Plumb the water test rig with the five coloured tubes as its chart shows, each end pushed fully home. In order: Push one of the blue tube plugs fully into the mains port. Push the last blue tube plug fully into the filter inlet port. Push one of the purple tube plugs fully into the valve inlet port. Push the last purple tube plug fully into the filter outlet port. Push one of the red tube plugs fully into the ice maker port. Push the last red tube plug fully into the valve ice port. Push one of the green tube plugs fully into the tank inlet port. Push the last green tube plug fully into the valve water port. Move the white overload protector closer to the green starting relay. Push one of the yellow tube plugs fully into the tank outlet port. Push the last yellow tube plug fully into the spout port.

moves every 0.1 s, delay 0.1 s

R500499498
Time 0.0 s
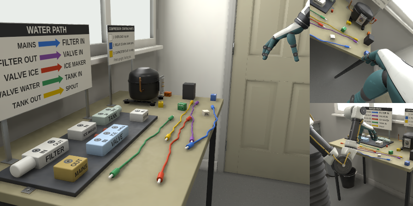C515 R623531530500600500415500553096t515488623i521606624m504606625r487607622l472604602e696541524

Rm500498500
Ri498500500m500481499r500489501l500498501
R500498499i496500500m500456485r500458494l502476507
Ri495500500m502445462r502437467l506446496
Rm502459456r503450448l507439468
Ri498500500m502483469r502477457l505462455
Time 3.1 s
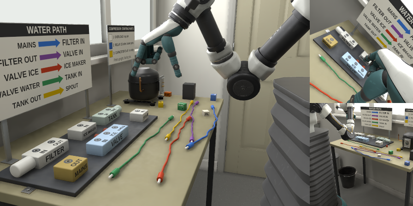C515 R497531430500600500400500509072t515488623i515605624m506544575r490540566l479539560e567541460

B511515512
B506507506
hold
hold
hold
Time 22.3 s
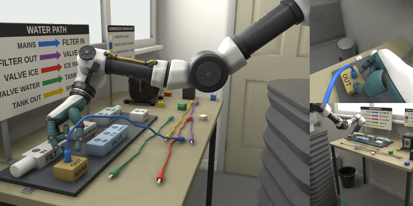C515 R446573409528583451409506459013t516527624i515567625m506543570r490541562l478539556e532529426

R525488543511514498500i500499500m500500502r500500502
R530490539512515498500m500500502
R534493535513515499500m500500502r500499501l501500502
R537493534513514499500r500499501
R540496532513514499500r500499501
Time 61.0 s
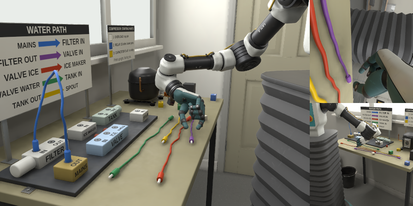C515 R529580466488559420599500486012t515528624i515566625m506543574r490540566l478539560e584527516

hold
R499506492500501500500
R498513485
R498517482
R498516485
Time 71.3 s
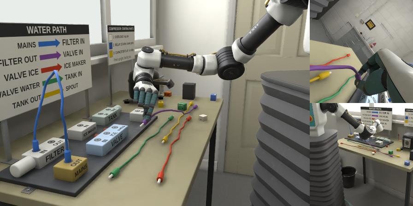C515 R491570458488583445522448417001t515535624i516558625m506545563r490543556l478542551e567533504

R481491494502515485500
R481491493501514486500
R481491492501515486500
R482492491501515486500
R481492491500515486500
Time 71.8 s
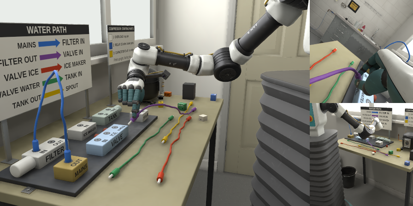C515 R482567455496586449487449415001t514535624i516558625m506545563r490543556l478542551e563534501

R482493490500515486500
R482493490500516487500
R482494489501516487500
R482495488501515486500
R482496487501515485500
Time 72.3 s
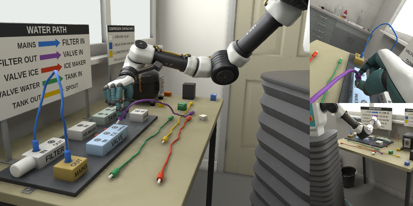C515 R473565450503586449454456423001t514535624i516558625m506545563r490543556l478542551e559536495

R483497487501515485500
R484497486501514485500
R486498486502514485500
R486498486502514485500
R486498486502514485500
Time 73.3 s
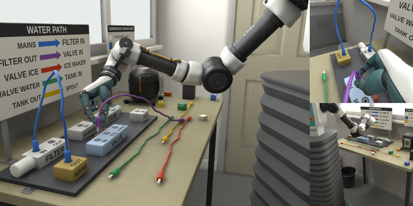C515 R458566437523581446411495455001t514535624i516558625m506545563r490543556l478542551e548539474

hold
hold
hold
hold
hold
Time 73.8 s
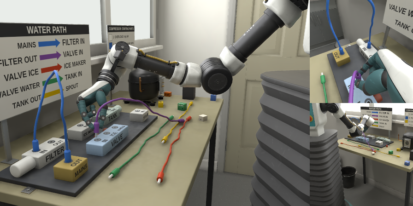C515 R457568435524581446409500459001t514535624i516558625m506545563r490543556l478542551e546539470

hold
hold
R502498499
hold
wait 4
R501499499501500498500t506525489i504478490
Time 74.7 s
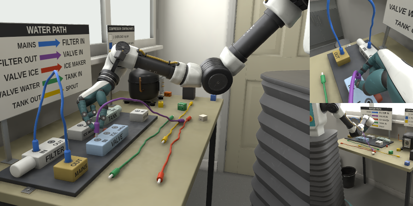C515 R457568435524581446409500459001t514535624i516558625m506545563r490543556l478542551e547539470

R501500499503500496500
R501502498504500495500
R501503497503500496500
R502505498502500497500t505524490i501476489
R502506499
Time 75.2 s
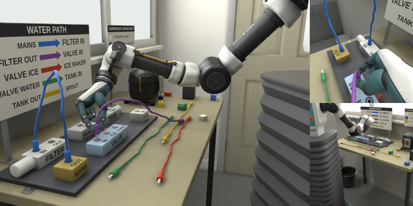C515 R457570435529581449409507459001t515536624i519559626m506545563r490543556l478542551e544538467

R501506500
R502506499
R502506499
hold
hold
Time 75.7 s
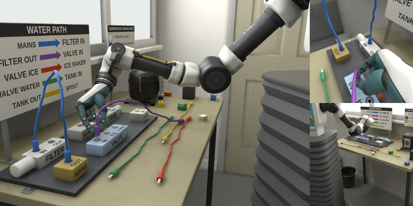C515 R457571435529581449409507459001t516536624i518558625m506545563r490543556l478542551e544538467

hold
hold
hold
R502502500t505524490
R502499500
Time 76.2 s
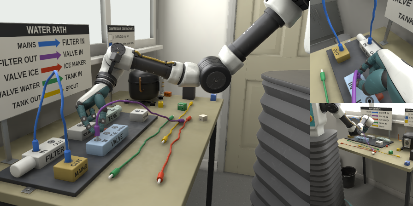C515 R457571435529581449409507459001t516536624i518558625m506545563r490543556l478542551e544538467

R502497500
R501494500
hold
hold
R502497499
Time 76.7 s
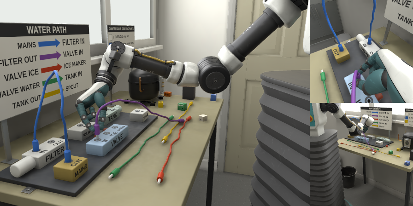C515 R457570435530581450409508459001t516536624i518559625m506545563r490543556l478542551e544538467

hold
hold
R501499499502500501500
R501500499503500501500
R502502499503500501500t506524490
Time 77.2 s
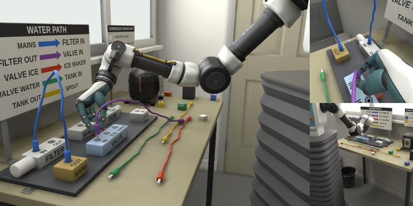C515 R457570436529582451409508459001t516536624i518559625m506545563r490543556l478542551e544538467

R502505499
R502506499
R502505499
R502504499501500500500
hold
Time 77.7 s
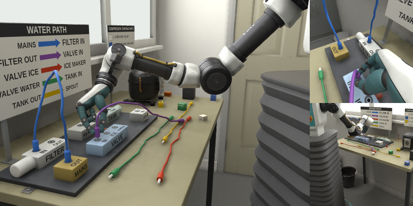C515 R457572435529583452409508459001t517536624i518559625m506545563r490543556l478542551e545538466

hold
hold
hold
R503501499t506534482i505467482
R503504499t507539479i506463478
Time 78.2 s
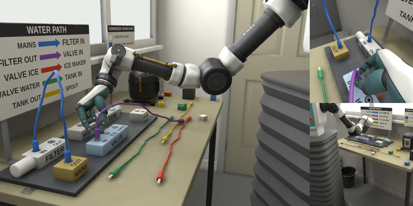C515 R457573435529583453409508460001t517536624i518559625m506545563r490543556l478542551e545538466

R503507499t507540478i507462477
R504510500
R505511500
R505512499
Rt502538478
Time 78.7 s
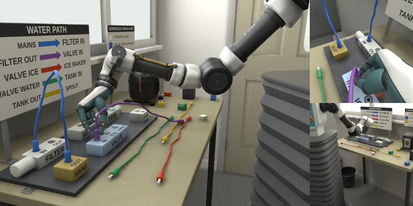C515 R457574436527584453409507460000t522537624i516558625m506545563r490543556l478542551e545538466

R505509496t498537479i508462477
hold
Rt502528484i507466479
Rt502526485i507468480
Rt502527484i507467479
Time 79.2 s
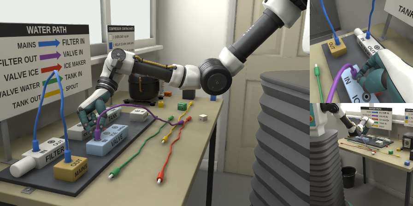C515 R457576437528584453409508460000t518546621i517553624m506545563r490543556l478542551e545539466

Rt498491504i500500502m500499511r501497510l501497509
hold
Rt498492503i500499501
Rt499506499i501494498
Rt500510497i501493497m500500499r500500499l500501499
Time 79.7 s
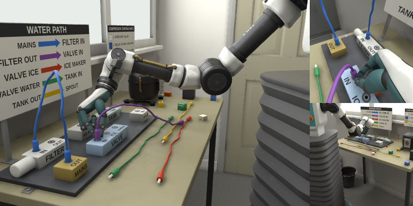C515 R457576437528584453409508460000t516538624i517552625m506544573r491540565l479539560e545539466

R506503493t500510497i501493497m500500498r499500498l500500498
R506501495t500507498i501494498m500500497r499500497l500500498
R505500496t500505498i501496498r500500499
R504499497t500497500i500503500m500500501r500500501l501500500
R503498498t500489501i499510501m500500502r500500502l500500502
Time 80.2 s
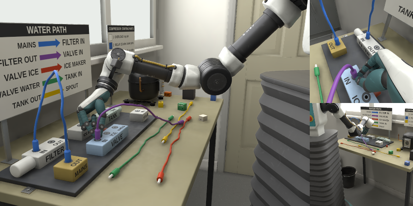C515 R457576437528584453409508460000t515541623i517553625m506544571r490540563l478539558e545539466

Rt500487501i499513501m500500502r500500502l500500502
Ri499513501m500500502r500500502
Ri499511500
R501499499
Ri498506500
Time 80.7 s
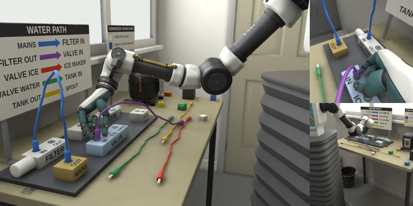C515 R457575437529583453409509459011t515528624i516565625m506544574r490540566l478539560e545539466

hold
hold
Ri499503501
hold
R501498500i499503502
R501496498500500502500
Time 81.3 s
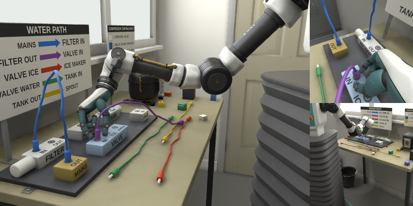C515 R457575437529583453409508459013t515528624i515567625m506544574r490540566l478539560e545538467

R502493497501500505500i499502501
R502491495501500506500
R502488495501500507500t500505500i501491499
R503491496501500505500i501491499
R502494497t500505500i501491499
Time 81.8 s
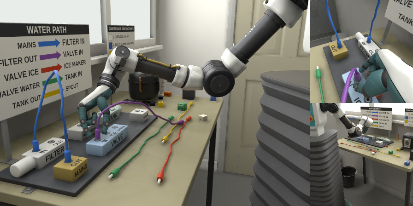C515 R457573436523586454409502459012t515529624i514568626m506544574r490540566l478539560e548541467

R501497498500500501500t500504500i501494500
Rt500504500i501495500
Rt500507498i501494498
Rt502520492i503481491m500500497r500500498l501500498
Rt504532484i506470483r500500497
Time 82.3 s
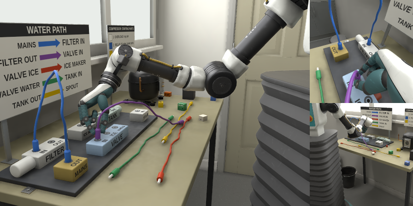C515 R457572435520586454409500459003t515533625i516559626m506544574r490540566l478539560e549541467

Rt505536481i507466480m500500497l501500497
Rm500500497r500500497
Rt504532484i506469483m500500497r500500497l501500497
Rt503524490i505476489m500500497r500500497
Rt502517494i503483493m500500497r500500497l500500498
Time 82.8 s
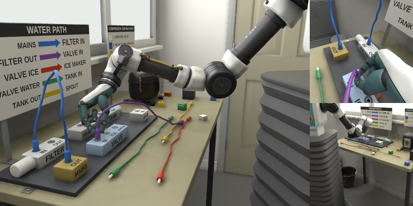C515 R457572435520586454409500460000t515536624i516558625m506544569r490540562l479539556e549541467

Rm500500497r500501497l500500498
R501499499i503482493m500500497l500500498
R501501499
R502504499m500500497r500501498l500501499
R502507499t503520492i504481492l500501499
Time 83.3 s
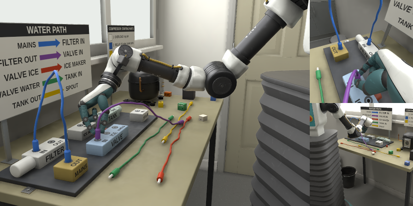C515 R457572435520586454409500459001t515535624i516558625m506544565r490541558l479539553e549541467

R502510500t503525490i505477490m500501498l500501499
R503511499t503528487i505473486r499501499l500501499
R503510499t503531485i505469483
Rt504532483i507467481r499502499l500501499
hold
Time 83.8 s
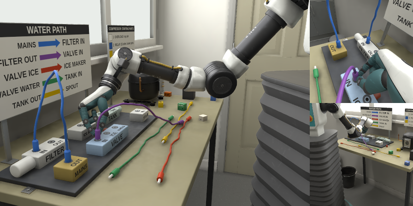C515 R457574437519587454408499460000t513545620i517553623m507545562r490542556l478541551e549541467

hold
Rt503494504i499508502m500498512r500497510l501498509
Rt503495505
R505501496t503497504
R502499497t504500500i501496499m500500502l500500502
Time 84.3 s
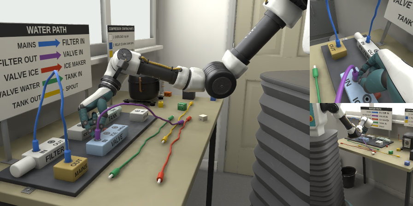C515 R457575436520587454408500460000t512544622i516558624m507543572r490540563l479539557e549542467

R500498498t504497500i500497499
R500496499t504491500i500502500
Rt504487501i499507501m500501500
R501496499t503488501i499507501
R501498500
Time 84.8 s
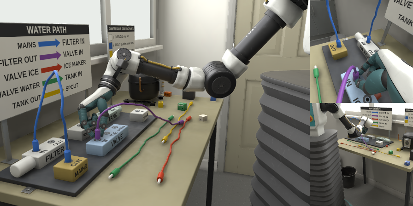C515 R457574436520586454409500459003t514534624i516561625m507543574r490540566l478539559e548541467

Rt500498500
hold
hold
hold
R502495498
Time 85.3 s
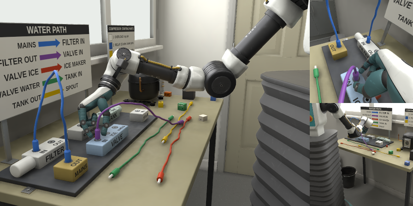C515 R457574436521586454409500459012t515528624i515566625m507544574r490540566l478539559e548541467

R503492497
R503489495
R503488495
R503490496
R502493497
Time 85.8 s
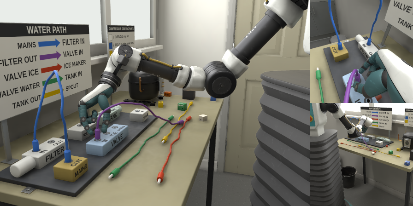C515 R457571435520586454409500460012t515528624i515566625m507544574r490540566l478539559e548541467

hold
R501497499
hold
Rt500505500i500495500
hold
Ri501494500
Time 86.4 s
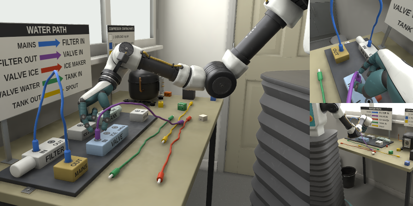C515 R458570435521586454409500459011t515529624i515565626m507544574r490540566l478539559e548541467

Rt500504500i501494500
Ri501495500
Rt499500500i500498499
Rt501515495i502484494m500500499r500500499l501500499
Rt504530486i506470484m500500497r500500497l501500497
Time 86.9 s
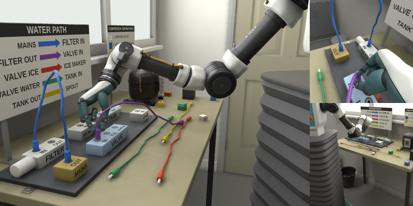C515 R458570435520586454409500459004t515533625i516559626m507544574r490540566l478539559e548541467

Rt506540478i509462476
Rt505536481i508466479m500500497r500500497l501500497
Rt503530485i506471483m500500497r500500497l501500498
Rt502526489i505475487m500500497l500500498
Rt502521492i504479491m500500497r500501497l500500498
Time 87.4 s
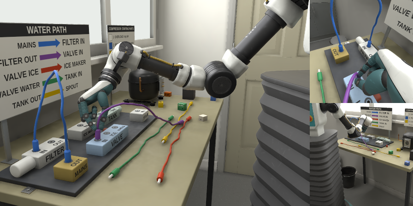C515 R457569435520586454409500459000t516537623i516554624m507544570r490540562l479539556e548541467

Rt501516495i503483494m500500497r500501498l500501499
Rt501511497i502488496m500500499r500502499
Rt500506498i501493498m500500501r500501501l500501501
hold
Rt500507498m500499503r500499503l500499502
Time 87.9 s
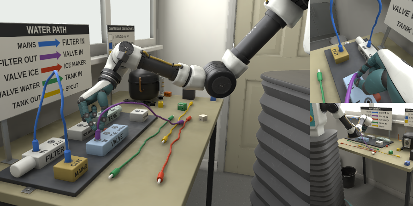C515 R457569435520586454409500460000t516536624i517554625m507544567r490541559l479540554e548541467

hold
hold
R502502499
R503504498
R503507498
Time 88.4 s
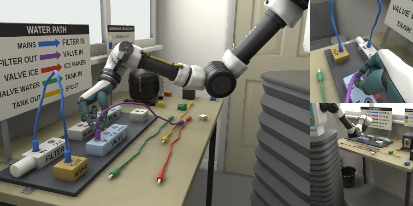C515 R457569435520586454409500460000t516535624i517554625m507543570r490540562l478539556e548541467

R503509498
R503510499
R503512499
hold
hold
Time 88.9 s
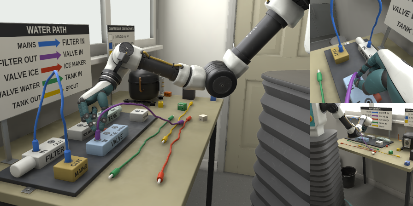C515 R457570435519586453409499460000t517536624i517555625m507543570r490540562l478539556e548541467

hold
hold
hold
R503512499
R503512500
hold
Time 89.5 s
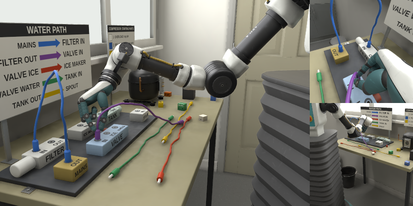C515 R457570435519586453409499460000t517536624i517555625m507543570r490540562l478539556e548541467

R503510499
hold
hold
hold
R503506499
R503503499m500500501r500500501l501500501
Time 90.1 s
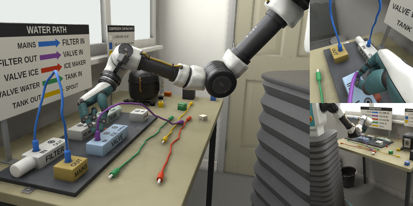C515 R457571435519586453409499460000t517536624i517555625m507543570r490540562l478539556e548541467

R502500499t499504499i500497499m500500502
R502498500t499497500i499505500m499500503r500500502l500500502
R502498500t498493500i498510500m499500503r500500502l500500502
R502498499t499492500i499511500r500500502
Ri499508500r500500502l500500501
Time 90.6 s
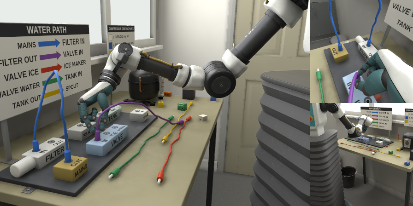C515 R457570435521586454409500459006t515532624i516561625m506543573r490540565l479539559e548541467

R501497501501500500500i500503500
R501495516505502500500
R501492531509504499500
R505491542513507499500
R511493544516508498500i499500500
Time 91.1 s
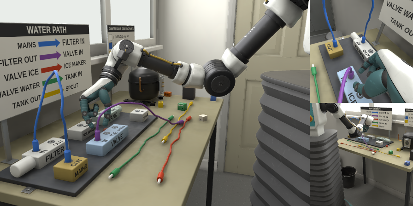C515 R457569443520590460407504463012t515527624i516566625m506543574r490540566l478539559e548540469

R516494543518510498500
R518494540519510498500
R519494538519510499500
R521493537518510499500
R523493536518510499500
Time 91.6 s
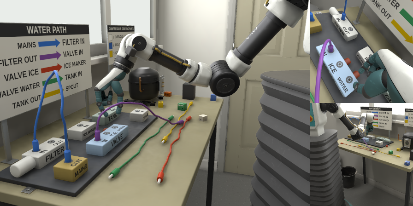C515 R465567465517597486403515482012t515527624i515566625m506543574r490540566l478539559e554542477

R525494536518510499500
R526495536519509499500
R528496536519509499500
R529497535519509499500
R530499535518510498500
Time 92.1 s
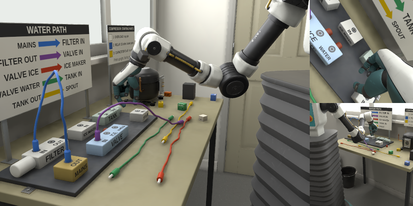C515 R477565485519597513402518504012t515527624i515566625m506543574r490540566l478539559e564545484

R530502535518510497500
R529505535518510497500
R528508535518511496500
R527510535518511496500
R527513535518511496500
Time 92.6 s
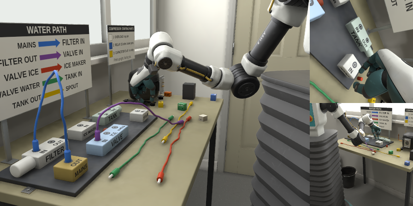C515 R492567503528589537405518527012t515527624i515566625m506543574r490540566l478539559e575546489

R527514535518511496500
R527514535518511496500
R527511534518510497500
R527507532519508498500
R526502529519507498500
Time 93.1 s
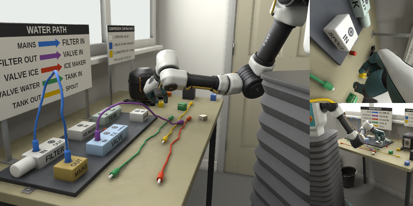C515 R506573522541572556413512548012t515527624i515566625m506543574r490540566l478539559e584547492

R522496522517506499500
R518491515515504501500
R510492507509502501500
hold
hold
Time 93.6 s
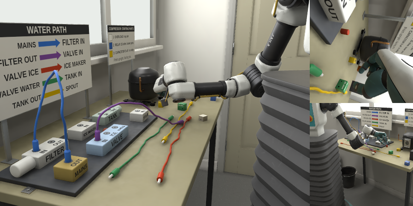C515 R515571531545558568417500556012t515527624i515566625m506543574r490540566l478539559e592547495

hold
R500499499
B500504500
B501515500
B503531500
B504545500
